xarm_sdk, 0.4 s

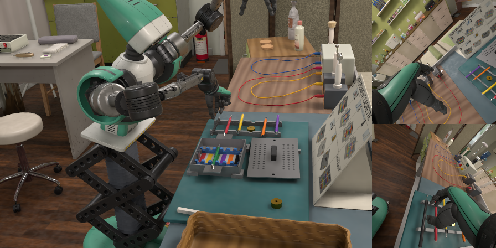R 373 65 82, -2 6 -100, 15 99 5, 30, tips 15 24 124, 24 69 125, 6 69 125, -10 40 66, -21 38 60. L 480 280 410, 0 0 -100, -100 0 0, 96, tips 15 12 123, 21 -106 124, 4 -106 125, -13 -107 122, -28 -104 102. Base. Camera 893 -1366 765, -37 82 -43, 92 38 -8
right.set_servo_cartesian([372.8, 65.4, 81.5, 176.9, -1.9, 171.7])
right.set_gripper_position(269)
right.move_thumb(14.9, 23.7, 124.3)
right.move_index(23.5, 68.8, 125.3)
right.move_middle(6.0, 69.3, 125.2)
right.move_ring(-10.0, 39.8, 66.2)
right.move_little(-21.4, 38.5, 59.7)
left.set_servo_cartesian([480.1, 280.4, 409.7, 180.0, 0.0, -89.9])
left.set_gripper_position(850)
left.move_thumb(15.1, 12.0, 123.1)
left.move_index(21.1, -105.7, 124.2)
left.move_middle(4.0, -106.2, 125.3)
left.move_ring(-12.5, -106.9, 121.5)
left.move_little(-28.1, -104.4, 102.2)
base.move(0.0, 0.0, 0.0)

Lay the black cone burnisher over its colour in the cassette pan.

right.set_servo_cartesian([372.1, 68.8, 80.4, 178.0, -1.3, 202.9])
right.set_gripper_position(203)
right.move_thumb(15.2, 29.9, 123.1)
right.move_index(23.6, 65.2, 124.1)
right.move_middle(6.0, 65.9, 124.0)
right.move_ring(-9.9, 40.7, 64.6)
right.move_little(-21.2, 39.7, 58.3)
left.set_servo_cartesian([480.2, 280.5, 409.3, 180.0, 0.0, -89.9])
base.move(0.1, 0.1, 0.0)
